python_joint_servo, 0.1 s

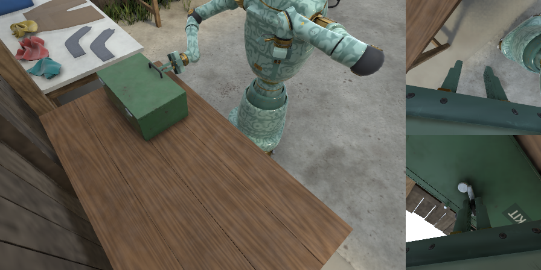R joints 56 50 -74 107 -22 -66 64, 638 -244 115, 100 1 0, 0 55 -83, 10. L joints 124 58 -87 141 149 -124 71, 348 230 240, 14 10 -98, -81 -56 -17, 40. Torso joints 256. Base. Camera 1047 668 863, -35 -48 -81, -79 61 -2
right.servo_j([0.982, 0.877, -1.297, 1.863, -0.387, -1.145, 1.125])
right.gripper.move(0.010)
left.servo_j([2.166, 1.012, -1.516, 2.461, 2.609, -2.159, 1.241])
left.gripper.move(0.040)
torso.move(0.256)
base.move(0.000, 0.000, 0.000)

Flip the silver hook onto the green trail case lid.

right.servo_j([0.956, 0.875, -1.254, 1.871, -0.383, -1.133, 1.234])
right.gripper.move(0.009)
left.servo_j([2.165, 1.012, -1.516, 2.460, 2.608, -2.158, 1.241])
